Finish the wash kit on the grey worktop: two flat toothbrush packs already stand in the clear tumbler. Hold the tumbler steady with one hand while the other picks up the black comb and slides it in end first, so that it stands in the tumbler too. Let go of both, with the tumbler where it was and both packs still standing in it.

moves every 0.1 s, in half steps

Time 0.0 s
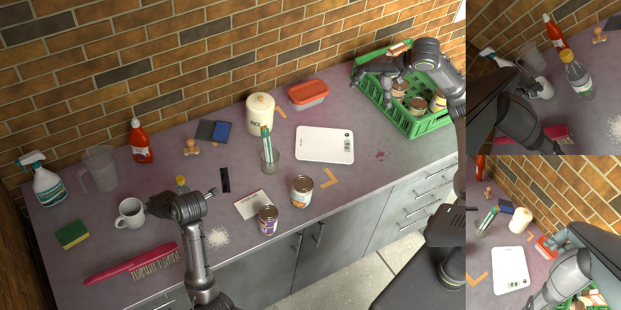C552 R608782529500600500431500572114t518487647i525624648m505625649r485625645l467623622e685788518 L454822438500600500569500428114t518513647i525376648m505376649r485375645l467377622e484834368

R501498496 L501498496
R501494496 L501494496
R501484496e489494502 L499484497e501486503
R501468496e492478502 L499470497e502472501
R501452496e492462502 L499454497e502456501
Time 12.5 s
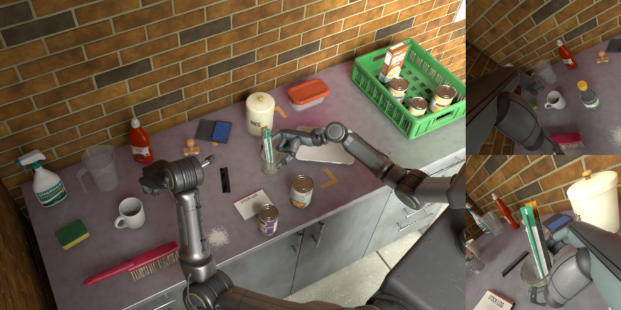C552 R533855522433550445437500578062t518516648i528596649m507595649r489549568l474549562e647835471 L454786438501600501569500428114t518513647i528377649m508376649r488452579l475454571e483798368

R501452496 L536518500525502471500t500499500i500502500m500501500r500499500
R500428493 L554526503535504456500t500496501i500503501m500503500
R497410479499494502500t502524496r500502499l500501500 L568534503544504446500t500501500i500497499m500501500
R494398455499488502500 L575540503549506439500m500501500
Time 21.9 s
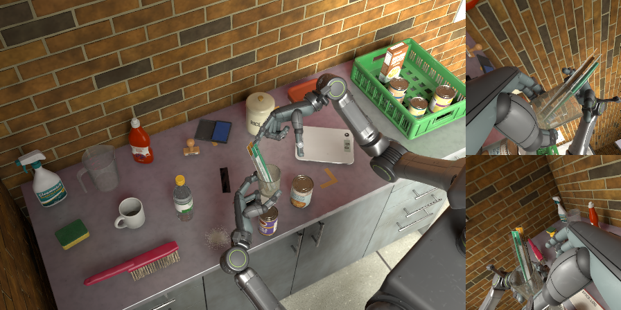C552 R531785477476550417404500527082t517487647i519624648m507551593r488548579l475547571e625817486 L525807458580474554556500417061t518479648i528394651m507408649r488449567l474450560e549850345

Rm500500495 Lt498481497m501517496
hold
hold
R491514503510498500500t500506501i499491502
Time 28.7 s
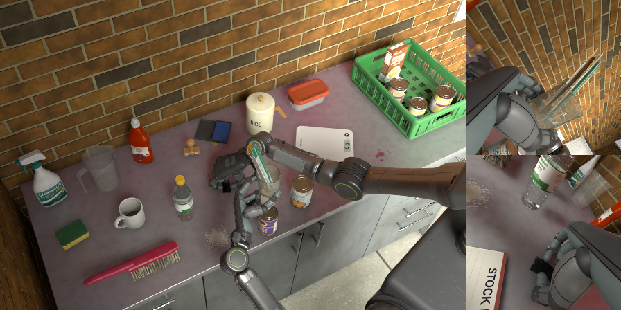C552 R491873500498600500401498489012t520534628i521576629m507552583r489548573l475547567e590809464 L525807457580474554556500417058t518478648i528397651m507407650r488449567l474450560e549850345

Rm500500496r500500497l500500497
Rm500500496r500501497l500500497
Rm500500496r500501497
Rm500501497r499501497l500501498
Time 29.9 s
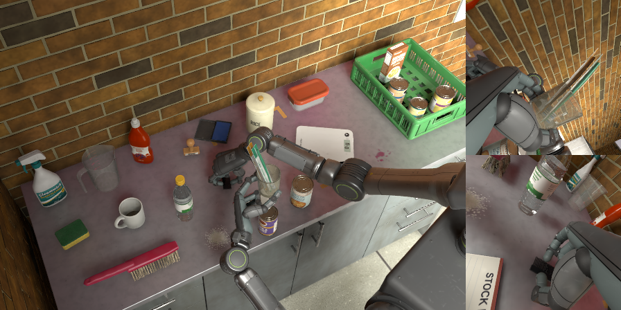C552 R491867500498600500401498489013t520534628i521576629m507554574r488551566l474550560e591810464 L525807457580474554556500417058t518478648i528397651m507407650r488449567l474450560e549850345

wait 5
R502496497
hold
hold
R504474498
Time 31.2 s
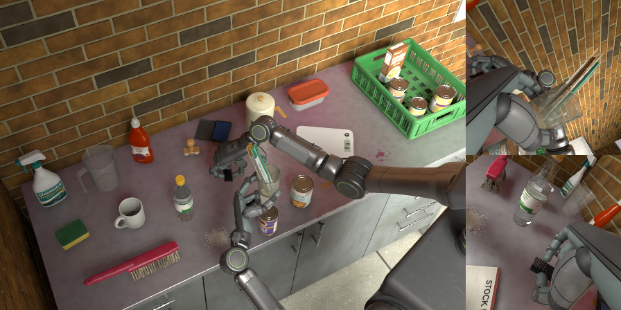C552 R493853500497600492400496491013t520534628i521576629m507554574r488551566l474550560e592810466 L525807457580474554555500417058t518478648i528397651m507407650r488449567l474450560e549850345

R554368488447512507500
R562370487439512507500
R563372485434512508500
R565372483432512507500
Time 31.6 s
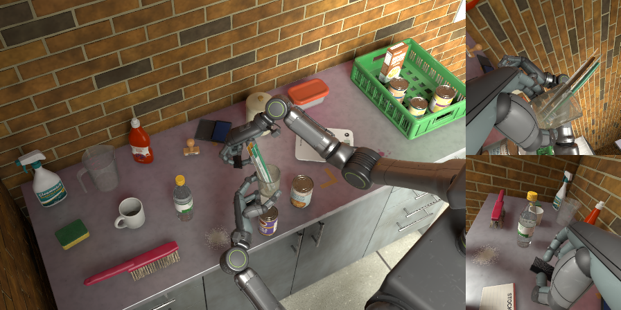C552 R502832496490592462400490501013t520534628i521576629m507554574r488551566l474550560e600810474 L525807458580474554555500417058t518478648i528397651m507407650r488449567l474450560e549850345

R565372483431512506500
R566372482431512506500
R567374483431512509500
R567376480431512509500
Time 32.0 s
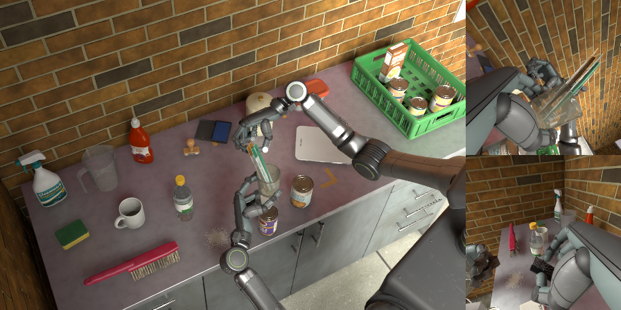C552 R512810493483571432401488513013t520534628i521576629m507554574r488551566l474550560e609810483 L525807458580474554555500417058t518478648i528397651m507407650r488449567l474450560e549850345

R567376480431512509500
R565376479431512509500
R565378479432512507500
R566378477429512508500
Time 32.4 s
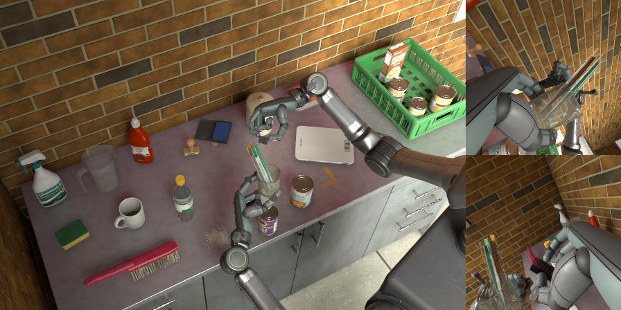C552 R522789489474542413403490524013t520534628i521576629m507554574r488551566l474550560e620812487 L525807458580474554555500417058t518478648i528397651m507407650r488449567l474450560e549850345

R566378475429512508500
R563380468431512509500
R555388458434512508500
R534416436447510507500
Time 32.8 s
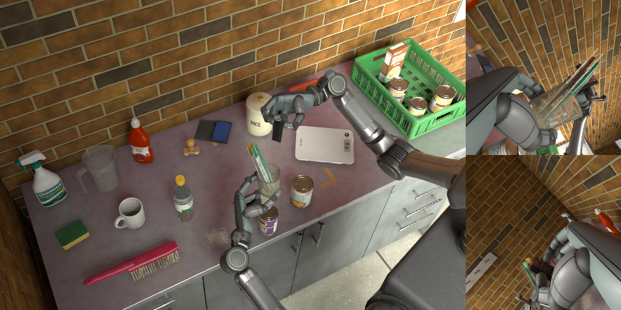C552 R531769483466507406406497534013t520534628i521576629m507554574r488551566l474550560e631817488 L525807458580474554555500417058t518478648i528397651m507407650r488449567l474450560e549850345

R510446415461506505500
R489474413476504503500
R481492424
R485500451
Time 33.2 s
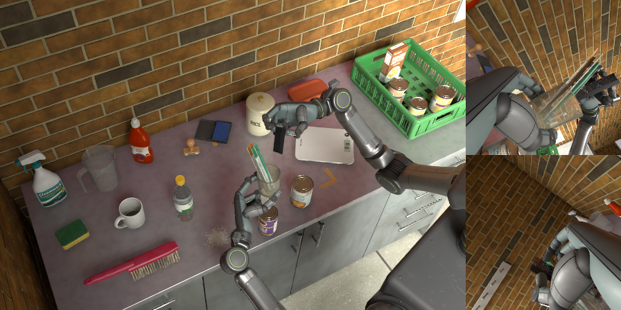C552 R530764471464494407407500536013t520534628i521576629m507554574r488551566l474550560e630825480 L525807458580474554555500417058t518478648i528397651m507407650r488449567l474450560e549850345

hold
hold
hold
hold
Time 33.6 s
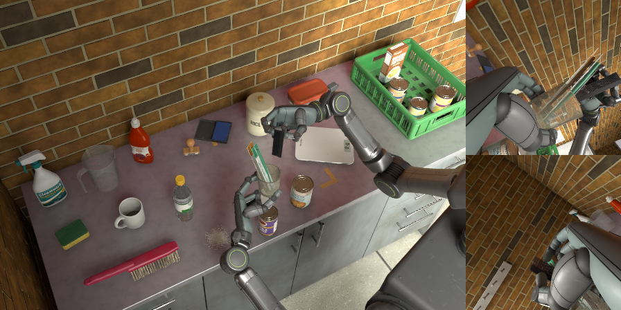C552 R529765469464493407407500536013t520534628i521576629m507554574r488551566l474550560e629826477 L525807458580474554555500417058t518478648i528397651m507407650r488449567l474450560e549850345

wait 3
R501500496
hold
hold
R501498496
hold
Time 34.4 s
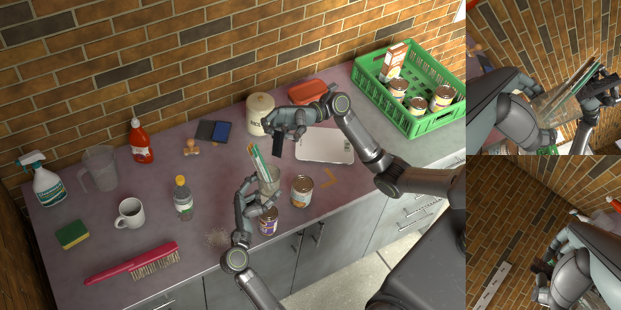C552 R529765469464493407407500536013t520534628i521576629m507554574r488551566l474550560e629827477 L525807458580474554556500417058t518478648i528397651m507407650r488449567l474450560e549850345

hold
R495500482503500499500
R491504467
R488512458503498499500
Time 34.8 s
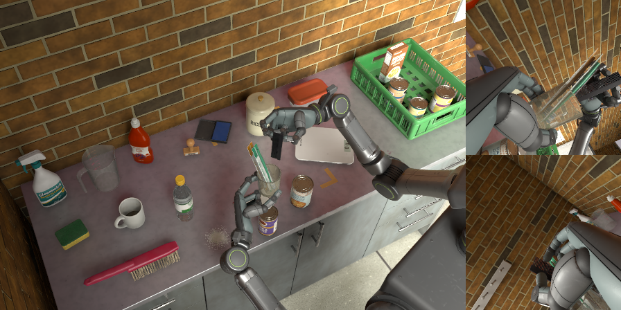C552 R528765466464494407407500536013t520534628i521576629m507554574r488551566l474550560e627827475 L525807458580474554556500417058t518478648i528397651m507407650r488449567l474450560e549850345

R489522459503498499500
R493534471
R497544483503500499500
R500550493
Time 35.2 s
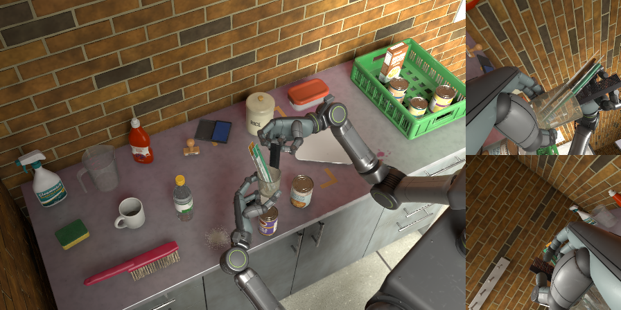C552 R527771462464496407407500536013t521534628i521575629m507554574r488551566l474550560e626831469 L525807458580474554556500417059t517478648i528397651m507407650r488449567l474450560e549850345

R501552498
R501554498 Lt501477496m500522493
R501554498
R501552498
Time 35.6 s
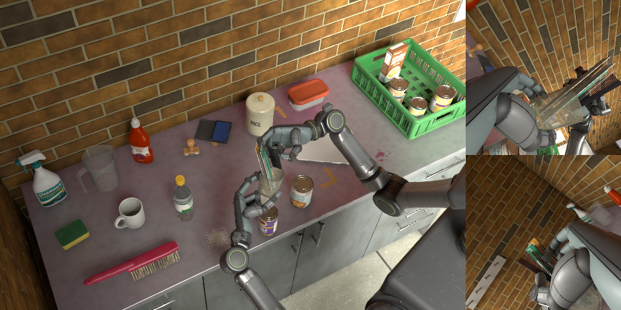C552 R527779462464496407407500536013t522534629i521575629m507554574r488551566l474550560e627834465 L525808458580474554556500417059t515479648i528397651m507408649r488449567l474450560e549850345

R501546498
R501532498t499507496i501494498 Lt503476496
hold
hold
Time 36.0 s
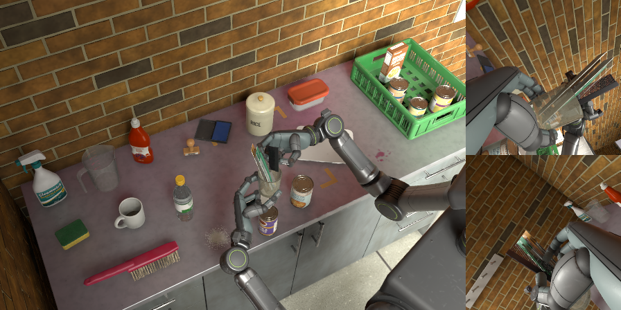C552 R527785462464496407407500536013t521534628i521576630m507554574r488551566l474550560e629836462 L525807458580474554556500417059t518479648i528397651m508408649r488449567l474450560e549850345

hold
hold
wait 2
R504496498
hold
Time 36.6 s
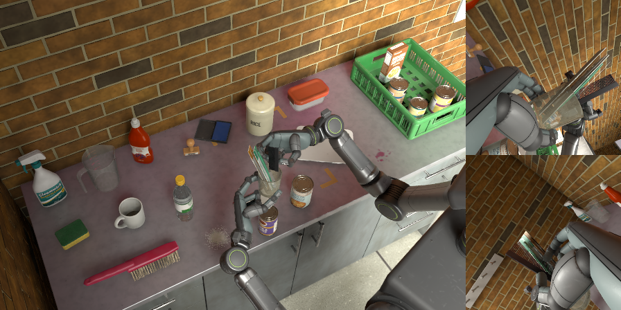C552 R527785462464496407407500536013t521534628i521576630m507554574r488551566l474550560e629836462 L525807458580474554556500417059t518479648i528397651m508408649r488449567l474450560e549850345

hold
R503498499
hold
R501498498
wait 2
R501502498
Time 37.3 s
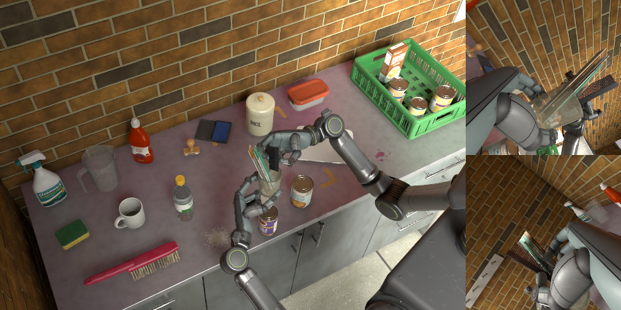C552 R527785462464496407407500536013t521534628i521576630m507554574r488551566l474550560e629836462 L525807458580474554556500417059t518479648i528397651m508408649r488449567l474450560e549850345

R501506498
R502510497
R502510497t499505497
R502510497
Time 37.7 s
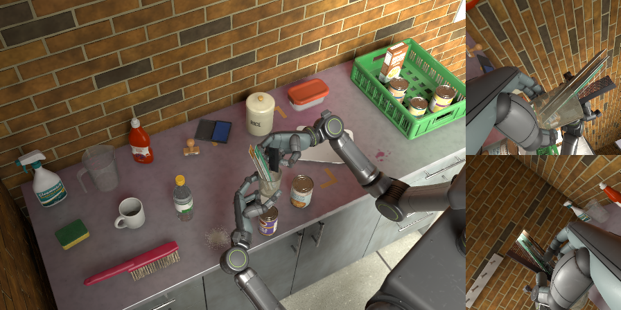C552 R527787462464496407407500536013t521534628i521576630m507554574r488551566l474550560e629837461 L525807458580474554556500417059t518479648i528397651m508408649r488449567l474450560e549850345

R501510498
R501510498
R501510498
hold
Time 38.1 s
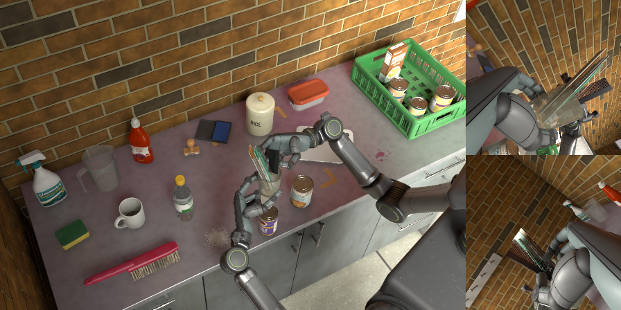C552 R527788462464496407407500536013t520535628i521576630m507554574r488551566l474550560e630837460 L525807458580474554556500417059t518479648i528397651m508408649r488449567l474450560e549850345

hold
R502500497
hold
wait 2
Rt500503499i501496499
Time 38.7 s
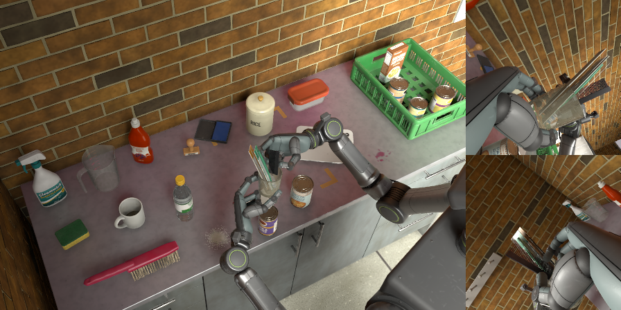C552 R527789462464496407407500536013t520535628i521576630m507554574r488551566l474550560e630838460 L525807458580474554556500417059t518479648i528397651m508408649r488449567l474450560e549850345

Rt501500500i500499500
Rt500499500i500501500
hold
Rt500498500i500502500
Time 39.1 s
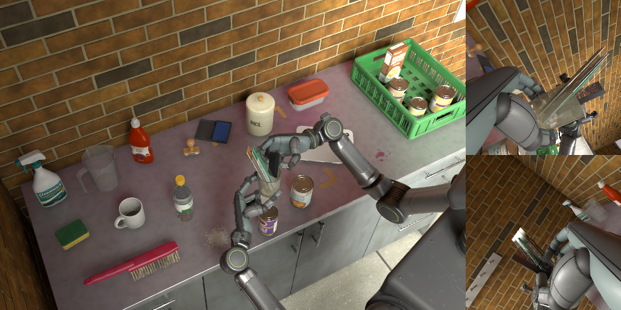C552 R527789462464496407407500536014t520534628i521577630m507554574r488551566l474550560e630838460 L525807458580474554556500417059t518479648i528397651m508408649r488449567l474450560e549850345

Rt499497500i499504499m500499506r500500504l501498504
Rt500498500m500499507r500499504l500498504
Rm500500507r500498508l501498507
Rm500500507r500499505l500499504
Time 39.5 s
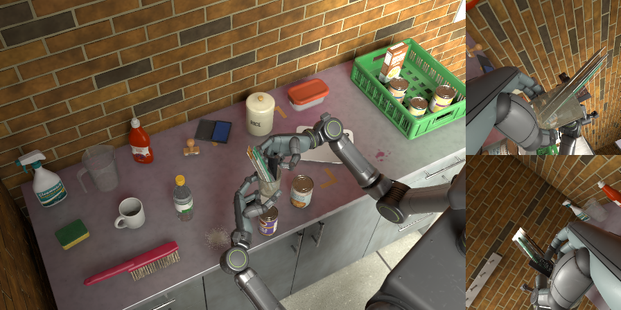C552 R527789462464496407407500536018t520531628i520580629m507553581r488549572l474547565e630838460 L525807458580474554556500417059t518479648i528397651m508408649r488449567l474450560e549850345

Rm500499506r500500504
Rm500499505r500500502l500500502
Rr500500502
Rr500500502l501500502 Lt502476495m499521494
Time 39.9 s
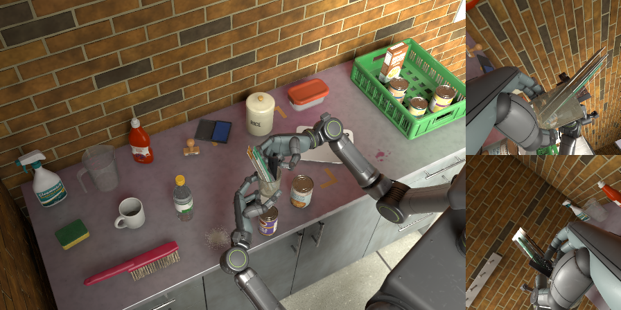C552 R527789462464496407407500536017t520531628i520581629m507552588r488549576l474547568e630838460 L525807458580474554556500417059t518479648i528397651m508408649r488449567l474450560e549850345

Rl501500502
R502498501t500498500i500502500r500499502
R508498517t499494500i499505500
R516496537t499493501i499507500
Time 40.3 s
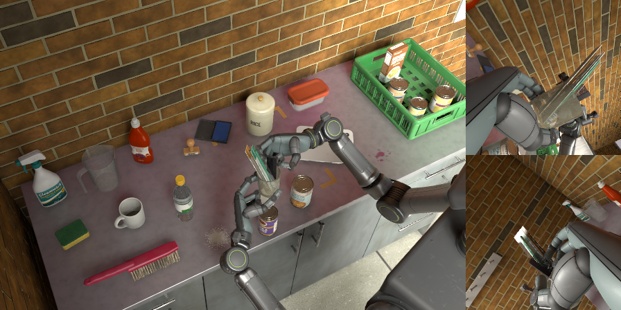C552 R527789462464496407407500536019t520530628i520582629m507552588r488548578l475547570e630837461 L525807458580474554556500417058t520479648i528397651m507408649r488449567l474450560e549850345

R524494557509500497500t499495500 Lt499476495
R524490565522498493500t500498500i500502500
R517488550534494489500
R507486529541494487500
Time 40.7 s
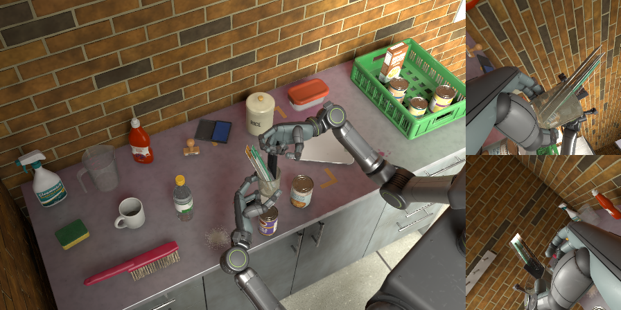C552 R530789472465506406406500535028t519524628i519588630m507552588r488548578l475547570e634832472 L525807458580474554556500417058t520479648i528397651m507408649r488449567l474450560e549850345

R498484511543492486500
R494484501545494484500
R492484497545494484500 Lt498477495
R494484498545494484500
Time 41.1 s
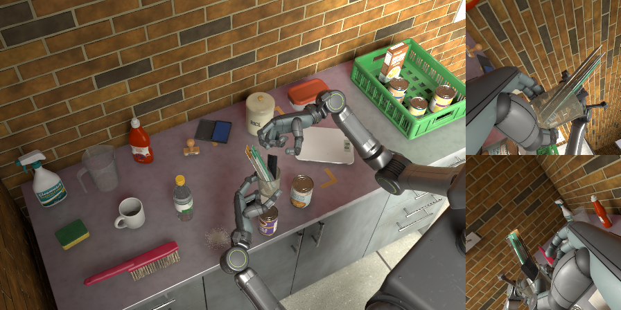C552 R530788474471531410405499531028t519524628i520588630m507552588r488548578l475547570e629824480 L525807458580474554556500417059t519479648i528397651m507408649r488449567l474450560e549850345

R494486498538494487500
R497488498528496490500
hold
R499496497508498498500
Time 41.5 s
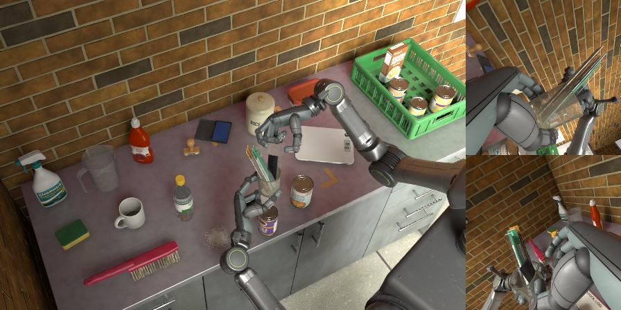C552 R529787475475547416404500528028t519524628i520588630m507552588r488548578l475547570e624819483 L525807458580474554556500417059t519479648i528397651m507408649r488449567l474450560e549850345

hold
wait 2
R502496497
hold
Rt500499501i500501502m500500501
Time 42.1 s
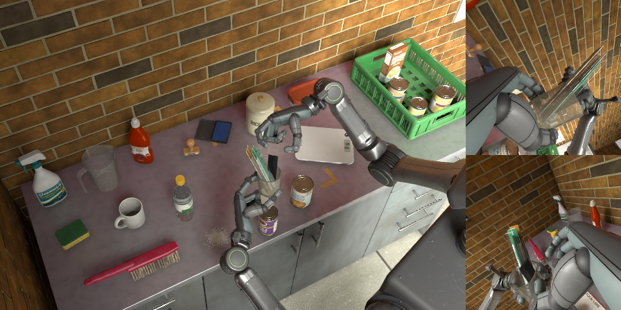C552 R529787475476549416404500528028t519524628i520588630m507552588r488548578l475547570e624819483 L525807458580474554556500417059t519479648i528397651m507408649r488449567l474450560e549850345

Rt501494510i500509512m499501514
Rt501482518i502522518m498512537
Rt502471517i506530515m499546554
Rt500473508i507520506m501568542
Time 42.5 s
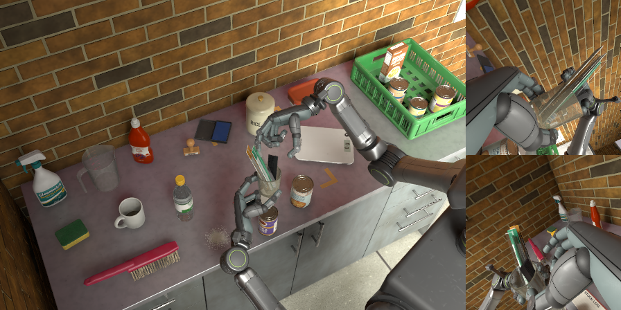C552 R529787475476549416404500528067t521505647i522613649m505567630r488548578l475547570e624819483 L525807458580474554556500417059t519479648i528397651m507408649r488449567l474450560e549850345

Rt498484501i506507501m502549520 Lt498477495
Rt497493499i504504499m502527502
Rt498497499m501511500
hold
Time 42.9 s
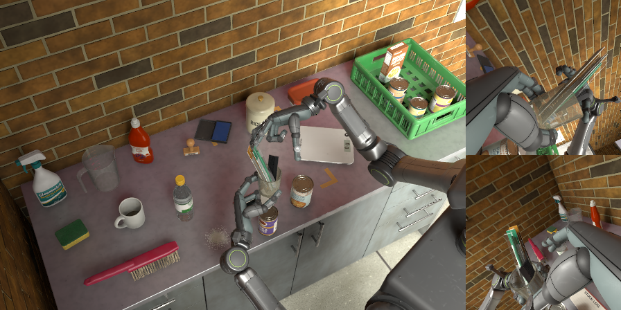C552 R529787475476549416404500528114t518488647i528623649m508621649r488548578l475547570e624819483 L525807458580474554556500417059t518479648i528397651m507408649r488449567l474450560e549850345

Rm500503500
R500502490t500506501i500496501m500495500
R496510478t500510501i500492501m500491500
R493518464501500498500t500511501i500490501m500488500
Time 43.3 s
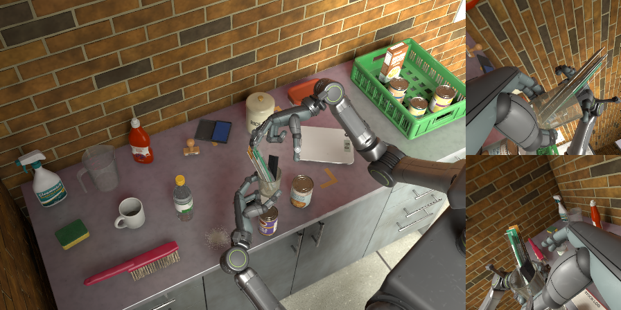C552 R529788474476549417404500528112t518491648i528621649m508621649r488548578l475547570e623819482 L525807458580474554556500417059t517479648i528397651m507408649r488449567l474450560e549850345

R491522453t500511500i500490500m500489500
R490526447t500505500i500491500m500495500
R490528444t500504500i500498500m500496500
R490526447t500503500i500497500m500496500
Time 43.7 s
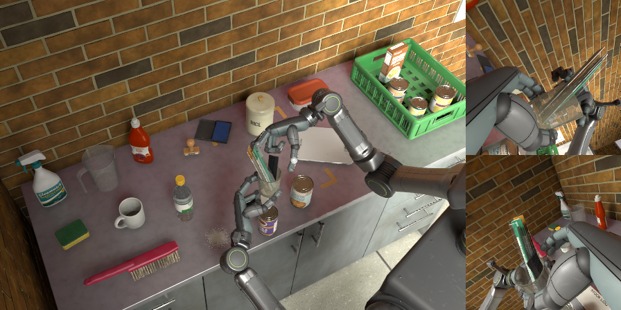C552 R527792466476550417404501528088t518503648i528608650m508609649r488548578l475547570e620824475 L525807458580474554556500417059t517479648i528397651m507408649r488449567l474450560e549850345

R491524453i500501500m500499500
R493518464t500506500i500498500m500498500r500500498l500500499
Rt499500500i500500499m500499500r500500501l500500501
Rt499500500i500502500m500499500r500500501l500500501
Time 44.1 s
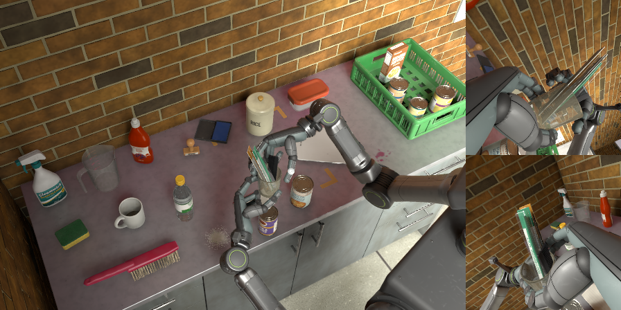C552 R526796460476550417404500528081t518508648i528607650m508606649r488548578l474547570e618828468 L525807458580474554556500417059t517479648i528397651m507408649r488449567l474450560e549850345

R503500495t500498500i500499500
hold
R502498497
Rt500501500i500501500m500498500
Rt500504500i500497500m500495500
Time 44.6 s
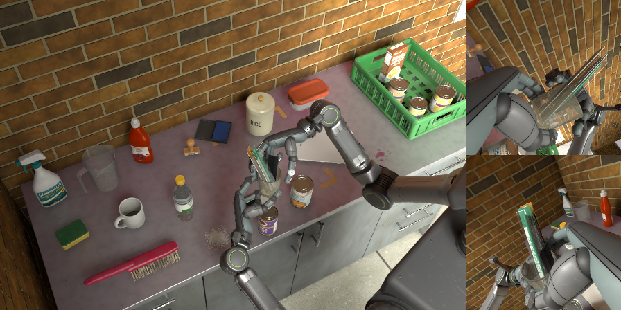C552 R526796459476550417404500528082t518507648i528607650m508605649r488548579l474547571e618828467 L525807458580474554556500417059t517479648i528397651m507408649r488449567l474450560e549850345

Rm500495500
Rt500504500m500495500
Rt500504500i500496500m500495500
Rt500504500m500495500
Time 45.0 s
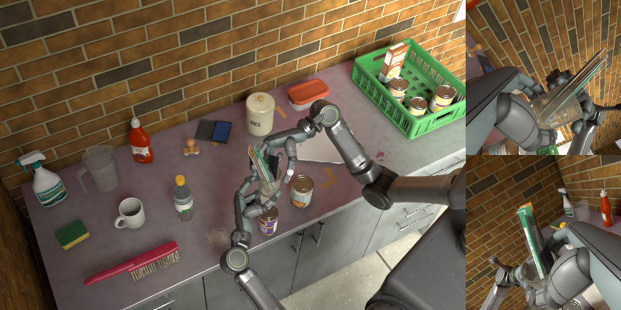C552 R526796460476550417404500528071t518512648i528602649m508599649r488548579l474547571e618828467 L525807458580474554556500417059t517479648i528397651m507408649r488449567l474450560e549850345

Rt500504500i500496500m500500499
Rt500504500i500496500m500501500
Rt500504500i500496500m500501500
Rt500504500i500496500
Rt500502500i500499500m500498500
Rt500511499i499495499m500494499r500500497l501500498
Rt501519497i499490499m500490498r500500496l501500497
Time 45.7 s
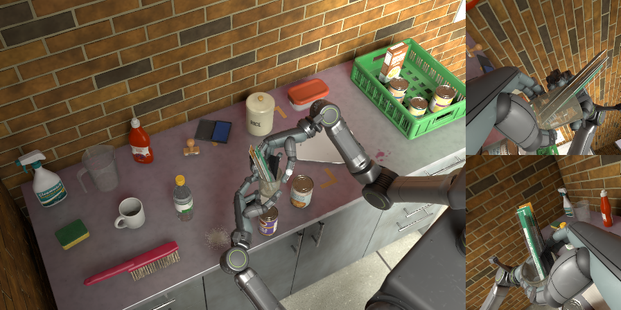C552 R526796459476550417404500528064t518516648i528598649m508598649r488548578l475547571e618828467 L525807458580474554556500417059t517479648i528397651m507408649r488449567l474450560e549850345

Rt501522496i499489499m500489498
Rt502523496i499487499m499488498r500500496l501500497
Rm499487498l501501497
Rr500500497l501501497
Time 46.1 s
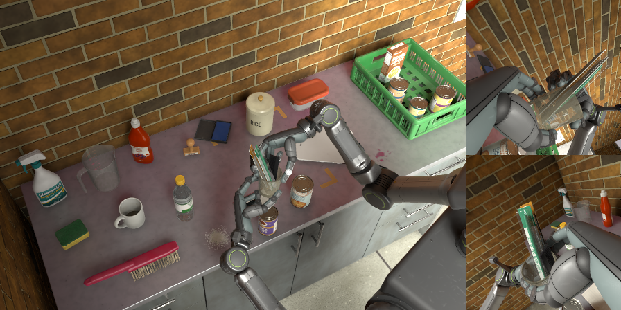C552 R526796459476550417404500528061t518518648i528597649m507597649r489548573l475547566e618828467 L525807458580474554556500417059t517479648i528397651m507408649r488449567l474450560e549850345

Rt501523496m500488498r500501497l500500497
hold
Rr500501497l500500497
hold
Rr499501497l500501498 Lt500488498m500511498
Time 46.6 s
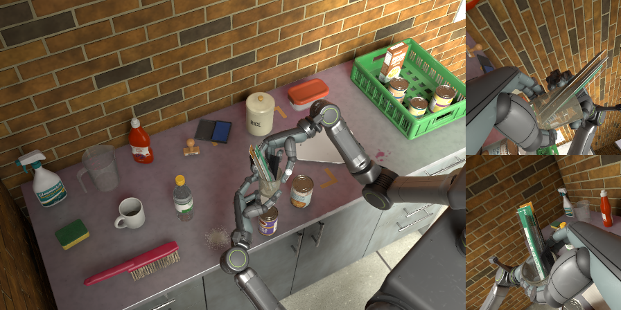C552 R526796459476550417404500528061t518518648i528597649m507597649r489549569l475548562e618828467 L525807458580474554556500417059t517479648i528397651m507408649r488449567l474450560e549850345

Lt500499500m500501500
Lt500501500i500499500m500499500
Rr500502499l500501499
Lt500501500i500498500
Lm500499500
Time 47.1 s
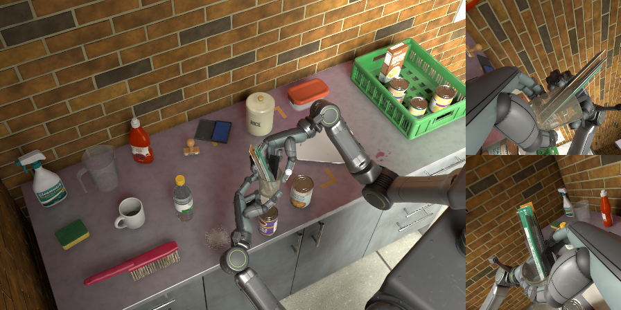C552 R526796459476550417404500528061t518518648i528597649m507597649r488551567l474549560e618828467 L525807458580474554556500417063t517482648i528396651m507406650r488449567l474450560e549850345

Lt500505500i500494501m500495500r500500501l500500501
Lt501512500i500490500m500487499r500500504l500501502
Lt501516500i500487498m500485500r500501505l501503506
Li500489497r500503508l501504505
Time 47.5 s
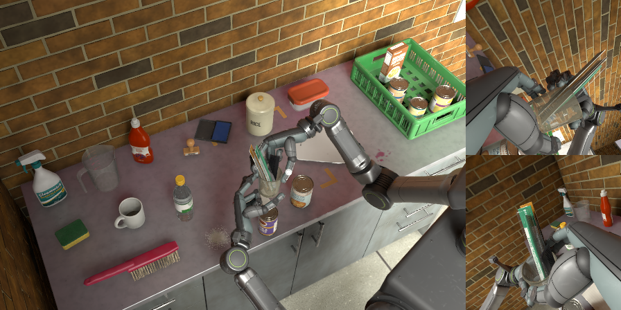C552 R526796459476550417404501528061t518518648i528597649m507597649r488551567l474549560e618828467 L525807458580474554556500417090t517495648i528383651m507392649r488450571l474452565e549850345

Li500492498r500502506l501502506
Li500495499r500500502l500500504
Li500496499r500500503l500499503
Ll500500502
